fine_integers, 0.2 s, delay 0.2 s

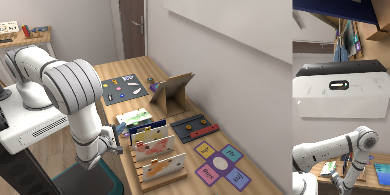R 280 -233 55, 94 30 -19, -10 -28 -95, 2. Base. Camera -20 -722 669, 53 58 -62, 73 -68 -2
27974,-23343,5487,-16529,9212,-10680,150,0,0,0

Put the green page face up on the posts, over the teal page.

27972,-23346,5321,-16524,9211,-10685,4150,9,0,4
